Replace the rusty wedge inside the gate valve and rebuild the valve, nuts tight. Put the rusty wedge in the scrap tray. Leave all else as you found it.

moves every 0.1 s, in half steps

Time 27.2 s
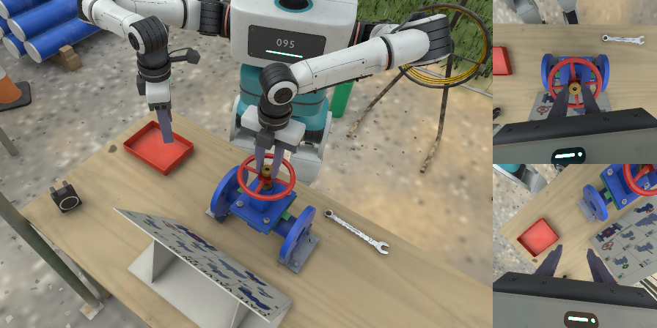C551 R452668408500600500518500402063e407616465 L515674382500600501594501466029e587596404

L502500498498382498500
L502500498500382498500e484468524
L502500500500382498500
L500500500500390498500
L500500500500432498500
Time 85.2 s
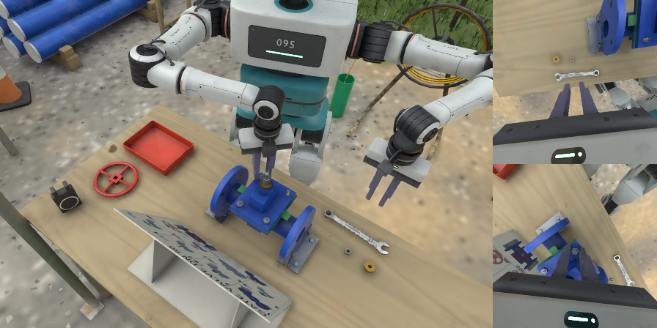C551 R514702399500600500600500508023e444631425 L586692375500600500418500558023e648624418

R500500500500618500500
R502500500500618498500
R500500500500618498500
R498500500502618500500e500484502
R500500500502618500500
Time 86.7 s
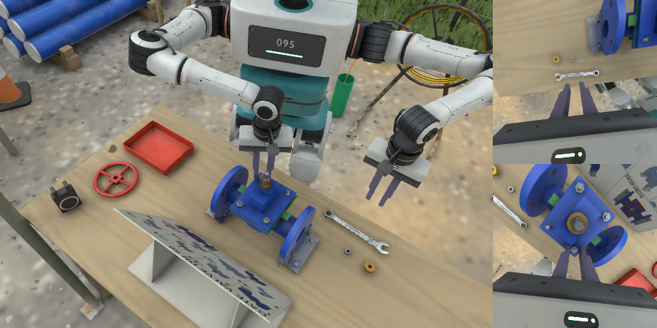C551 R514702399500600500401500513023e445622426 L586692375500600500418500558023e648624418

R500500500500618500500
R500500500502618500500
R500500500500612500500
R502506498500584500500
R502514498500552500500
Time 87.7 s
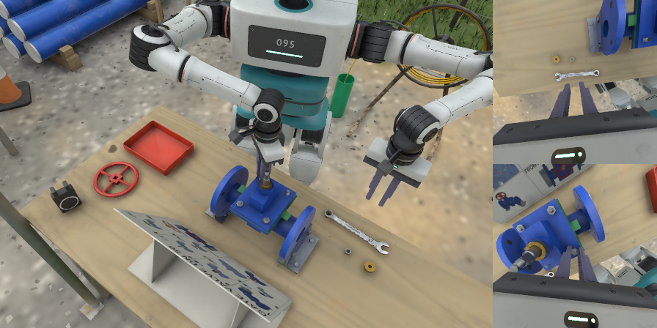C551 R515703399500600500468500595016e446620427 L586692375500600500418500558023e648624418

R500500500500492500500
R500500500500450500500
R500500500500406500500e500508498
R500500500500386500500
R500500500500382500500
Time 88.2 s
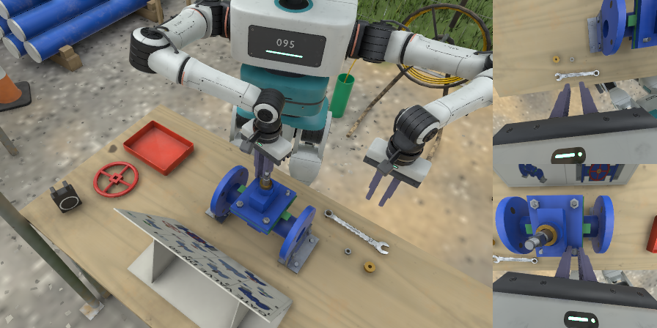C551 R515703399500600500421500561016e446622426 L586692375500600500418500558023e648624418

R500500500500382500500
R500500500500382500500
R500500500500382500500
R500500500500382500500
R500500500500382500500
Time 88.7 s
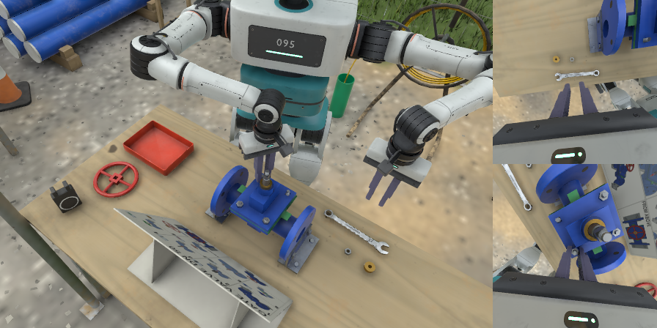C551 R515703399500600500406500466016e445626426 L586692375500600500418500558023e648624418

R498500500500382500500e498504500
R498500500500382500500
R498500500500382500500
R498500500500382500500
R498500500500382500500
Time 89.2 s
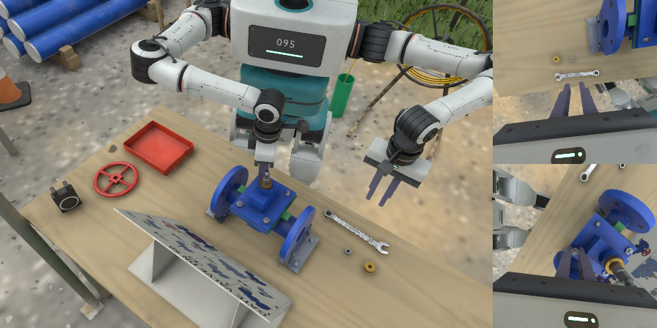C551 R515703399500600500489500401016e445628425 L586692375500600500418500558023e648624418

R498500500500382500500
R498500500500382500500
R498500498500382500500
R498500498500382498500e500502500
R498500498500382498500
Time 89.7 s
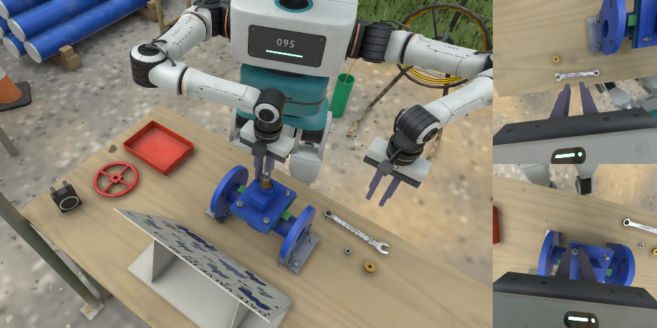C551 R515703399500600500590500457016e445631425 L586692375500600500418500558023e648624418

R498500498500382500500
R500500498498382500500
R500500498498390500500
R500500498500432500500
R500500498500476500500
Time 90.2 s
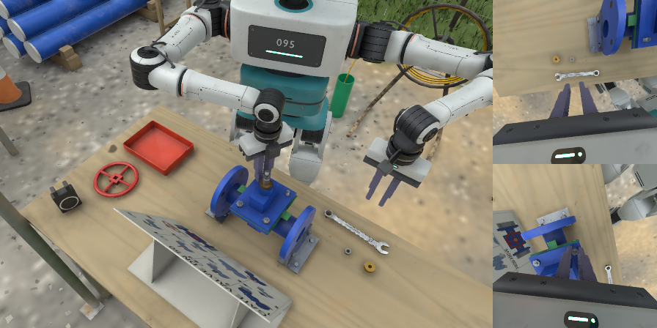C551 R515703399500600500588500547016e445632425 L586692375500600500418500558023e648624418

hold
hold
R500500498498500500510
R500500498498500500507
hold
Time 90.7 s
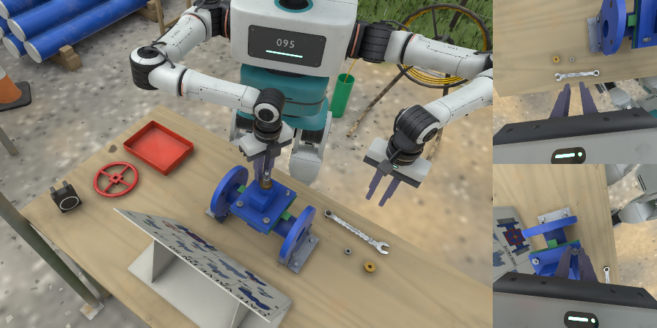C551 R515703399500600500586500551026e444632425 L586692375500600500418500558023e648624418

hold
R500500502500504500500
R500494504500520500500
R500488504500542500500
R500490502500574500500
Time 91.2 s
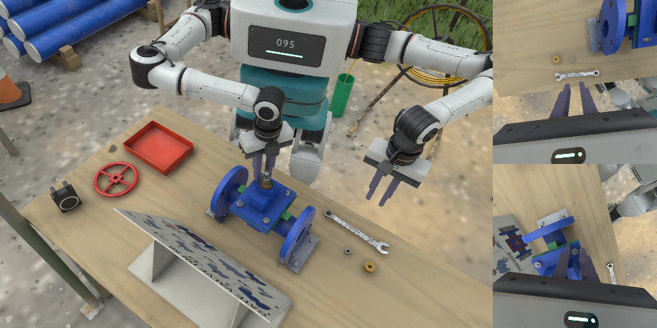C551 R515702399500600500593500536023e444631425 L586692375500600500418500558023e648624418

R498496502500602500500e498488502
R498500500502616500500
R500500500500618498500
R500500500500618500500
R500500500500618500500e500486502
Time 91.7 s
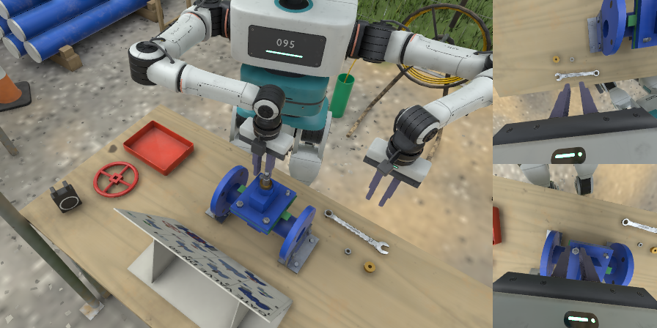C551 R514701399500600500578500437023e444629426 L586692375500600500418500558023e648624418

R500500500500618500500
R502500500500618500500
R500500500500618500500
R500500500500618500500
R500500500500618500500
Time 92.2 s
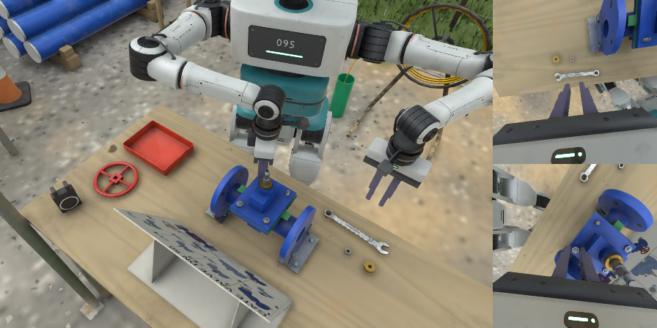C551 R514701399500600500478500403023e445626426 L586692375500600500418500558023e648624418

R500500500500618500500e502484502
R500500500500618500500
R500500500500618500500
R500500500500618500500
R500500500500618500500
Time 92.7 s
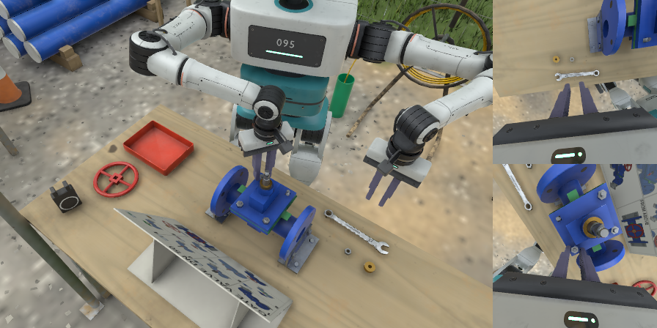C551 R514701399500600500403500477023e445623426 L586692375500600500418500558023e648624418

R500500500500618500500
R500500500500618500500e504478504
R500500500500618500500
R500500500500618500500
R500500500500618500500
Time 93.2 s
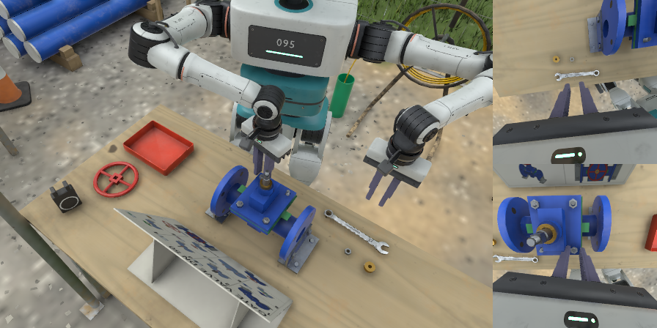C551 R515701399500600500429500570023e446618427 L586692375500600500418500558023e648624418

R500500500500614500500
R500506498500584500500
R502512496500550500500
R502512498502524500500
R500504498500508500477
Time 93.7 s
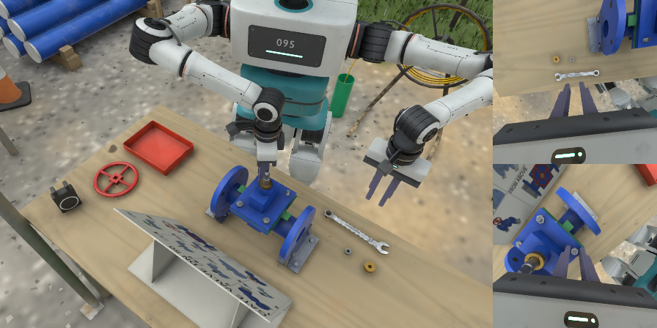C551 R515703399500600500499500600023e448616427 L586692375500600500418500558023e648624418

hold
hold
hold
hold
hold
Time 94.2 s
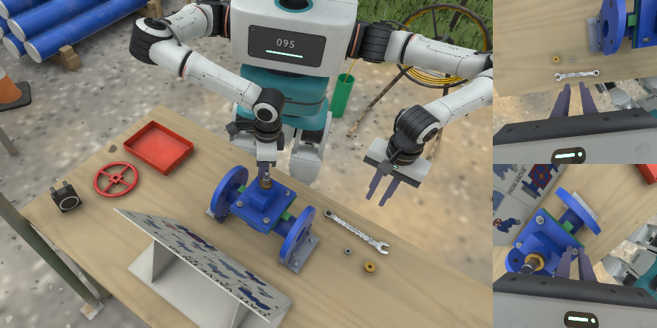C551 R515703399501600500500500600016e448616427 L586692375500600500418500558023e648624418

R500502500500492500500
R500502500500452500500
R500502500500410500500
R500502500500392500500
R500502500500388500500
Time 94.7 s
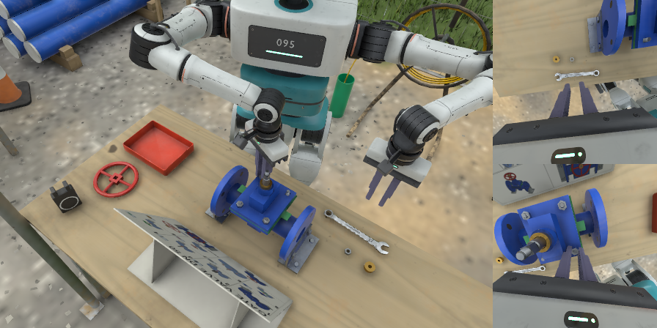C551 R515703399500600500438500579016e447619427 L586692375500600500418500558023e648624418

R500502500500388500500
R500502500500388500500e498510498
R500502500500386500500
R500502500498386500500
R500502500500388500500
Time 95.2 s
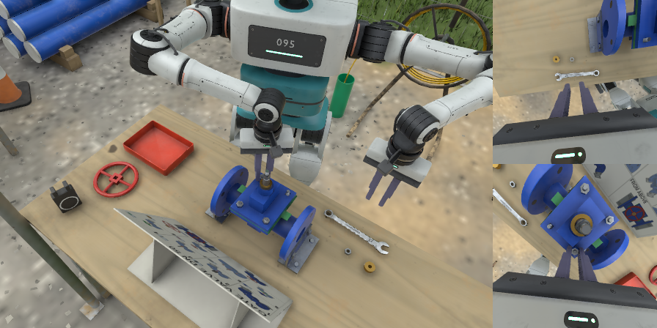C551 R515703399500600500401500485016e446622426 L586692375500600500418500558023e648624418

R500502500500388500500
R500502500500388500500
R500502500500388500500
R500502500500388500500
R500502500500388500500
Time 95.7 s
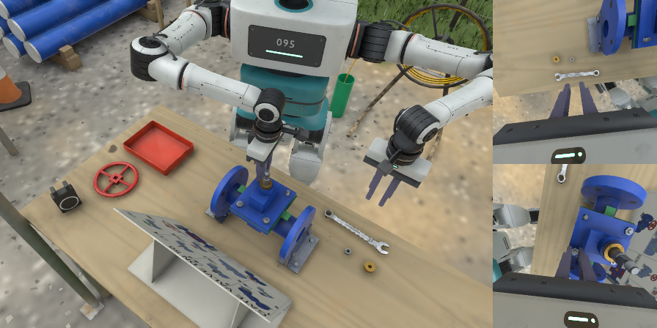C551 R515703399500600500455500411016e445626426 L586692375500600500418500558023e648624418

R500502500500388498500e498506500
R500502500500388500500
R500502500500388500500
R500502500500388500500
R500502500500388500500
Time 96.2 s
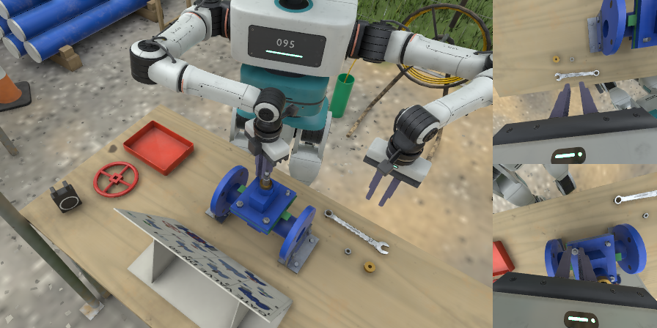C551 R515703399500600500556500417016e445628425 L586692375500600500418500558023e648624418

R500502500500390500500
R500502500500390500500
R500502500500396500500
R500502500500434500500
R500500500
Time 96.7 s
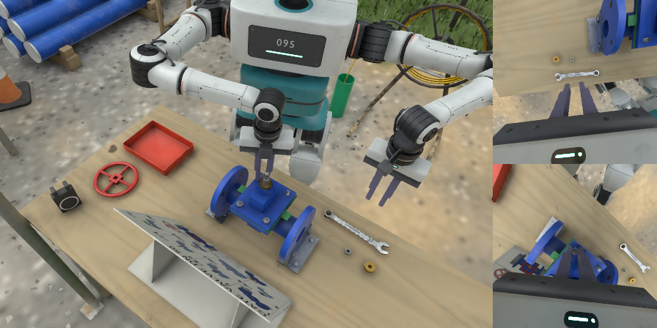C551 R515703399500600500600500492016e445631425 L586692375500600500418500558023e648624418

R500498500
R500496500
R500494500
hold
hold
hold
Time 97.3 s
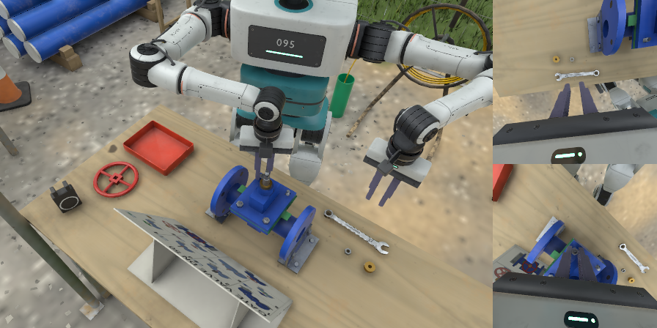C551 R515702399500600500600500494016e445630425 L586692375500600500418500558023e648624418

R494480514 L464502491
R486460530 L428504481
R461458551e458470525 L402502476
R437468559e435478539 L392502472
R413482563e415490555 L388504472
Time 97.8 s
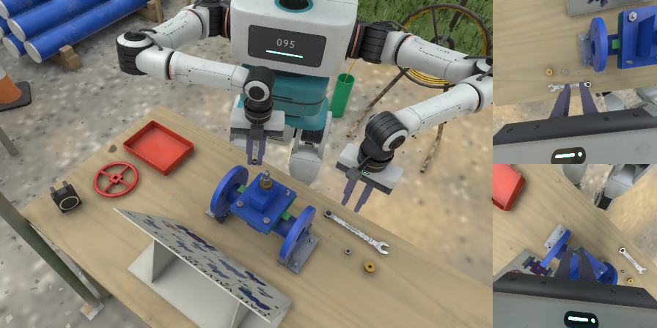C551 R507694408500600499600500493016e435625431 L567693370500600500418500558023e632620405

R399498560e405502570 L386504472
R409538549 L388504472
R425580541 L388504470
R437602535 L390504470
R440606531 L392504474
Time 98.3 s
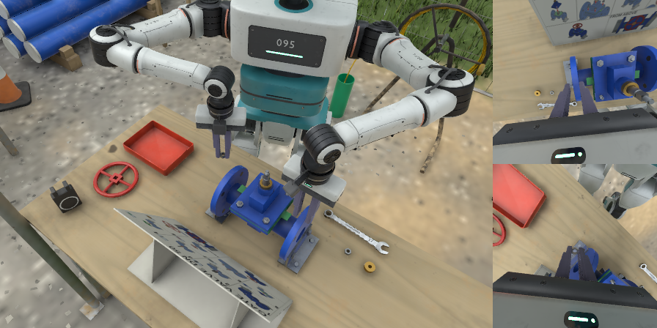C551 R484708421500600500600500493016e414634448 L535694362500600501418500558023e603620394

R442606531 L402510484e402506492
R446604531 L418518497
R460598523 L448524515
R476588512e492536518 L476526526
R490566506e502524502 L492518518
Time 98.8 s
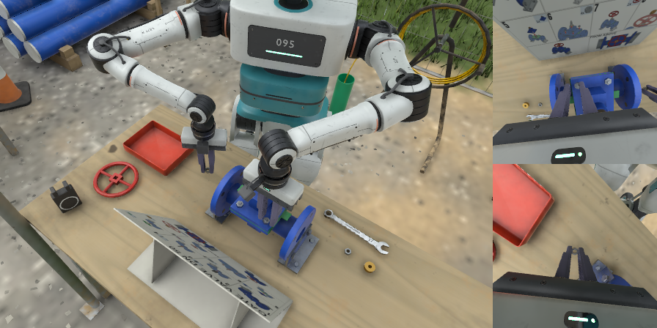C551 R472736428500600500600500493016e407647459 L517699363500600500418500558023e585623393

R496544502
R500522500
R500508500
hold
hold
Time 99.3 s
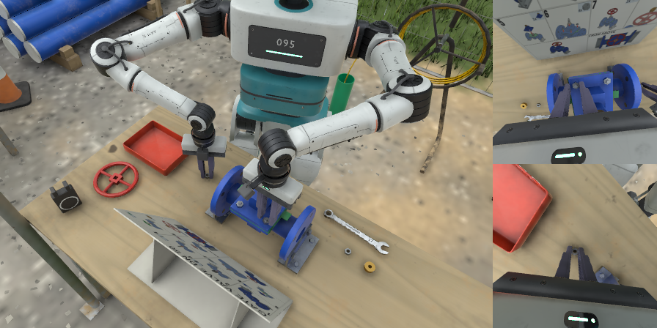C551 R472742428500600500600500494016e408649458 L517700364500600500418500558023e586623393

R500500498500500500516 L500508500500502500500
L500516502
L500520502500502500500
L500518502500504500500
R500500500
